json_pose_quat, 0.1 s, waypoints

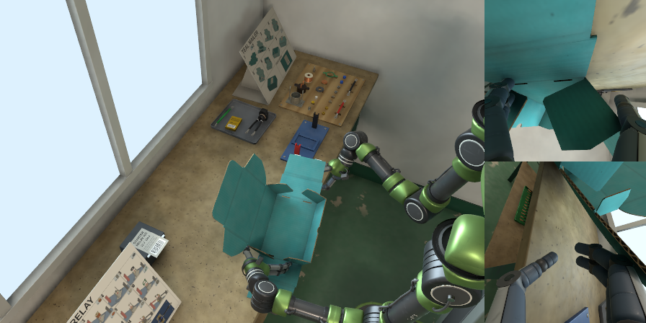R 551 -253 853, 57 72 -39, 50 8 86, 25, tips 0 -20 142, 12 22 144, -12 23 145. L 570 104 837, 5 -85 -52, 99 -2 12, 126, tips 0 84 140, 12 -81 143, -12 -83 141. Base. Camera 249 864 2243, 32 -58 -75, -88 -48 0
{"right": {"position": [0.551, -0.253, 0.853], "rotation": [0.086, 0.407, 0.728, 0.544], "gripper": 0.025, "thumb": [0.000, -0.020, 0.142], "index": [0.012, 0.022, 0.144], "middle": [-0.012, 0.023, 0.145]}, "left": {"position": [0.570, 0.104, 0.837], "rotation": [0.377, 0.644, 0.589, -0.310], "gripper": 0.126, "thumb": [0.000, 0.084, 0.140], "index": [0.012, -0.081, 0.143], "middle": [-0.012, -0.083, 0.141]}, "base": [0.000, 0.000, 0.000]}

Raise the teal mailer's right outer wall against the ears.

{"right": {"position": [0.548, -0.274, 0.846], "rotation": [0.075, 0.490, 0.682, 0.537], "gripper": 0.027, "thumb": [0.000, -0.027, 0.145], "index": [0.012, 0.026, 0.146], "middle": [-0.012, 0.026, 0.147]}, "left": {"position": [0.570, 0.105, 0.837], "rotation": [0.376, 0.645, 0.590, -0.307], "index": [0.012, -0.082, 0.141]}}
